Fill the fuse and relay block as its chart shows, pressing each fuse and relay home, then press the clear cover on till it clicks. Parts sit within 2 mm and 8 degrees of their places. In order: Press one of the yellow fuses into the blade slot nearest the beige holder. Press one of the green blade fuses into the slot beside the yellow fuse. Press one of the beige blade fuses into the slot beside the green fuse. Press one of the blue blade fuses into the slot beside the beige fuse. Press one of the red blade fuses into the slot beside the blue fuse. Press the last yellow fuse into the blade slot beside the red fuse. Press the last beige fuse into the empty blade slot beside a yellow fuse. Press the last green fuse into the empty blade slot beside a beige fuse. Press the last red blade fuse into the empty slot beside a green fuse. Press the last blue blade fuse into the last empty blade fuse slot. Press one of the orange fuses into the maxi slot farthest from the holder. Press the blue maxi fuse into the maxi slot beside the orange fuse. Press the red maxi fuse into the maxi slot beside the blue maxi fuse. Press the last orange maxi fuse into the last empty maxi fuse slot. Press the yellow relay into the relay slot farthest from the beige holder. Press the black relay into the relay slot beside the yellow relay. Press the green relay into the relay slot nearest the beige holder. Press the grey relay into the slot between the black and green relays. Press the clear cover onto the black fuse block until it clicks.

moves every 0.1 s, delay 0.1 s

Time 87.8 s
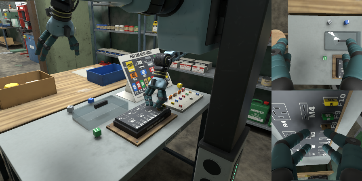C522 R521600447479592468576494435026t519479631i519521630m481521631r481479631e591525508 L428530417467589531567500574111t519566631i519434631m481434631r481566631e451482324

R501505501
R501494502i500502502
R505483506i500502503e507489507
R516479518501501502500e522478512
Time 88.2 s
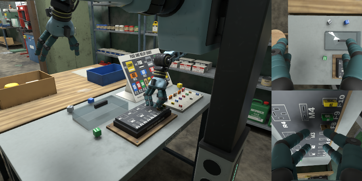C522 R521599447480593468576494435026t519479631i519521631m481521631r481479631e591525508 L428530417467589530567500574111t519566631i519434631m481434631r481566631e451482324

R530483531i500500501
R540492540i500500499
R544497544501500501500
R544500546501501502500i500500499
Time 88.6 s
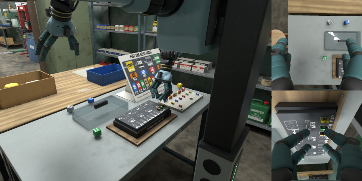C522 R531594458478593469575496434027t519479631i519522631m481521631r481479631e601516512 L428530417467589531567500574111t519566631i519434631m481434631r481566631e451482323

R543500547
R542500546501501501500
R542501545502501501500
R538507540
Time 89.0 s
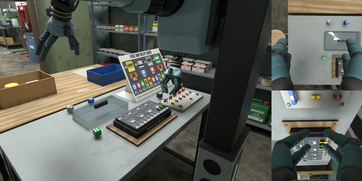C522 R544594473476592470575498433027t519479631i519522631m481521631r481479631e618502511 L428530417467589530567500574111t519566631i519434631m481434631r481566631e451482324

R533515535501500501500
R524522525501500501500
R516527517
R508529508
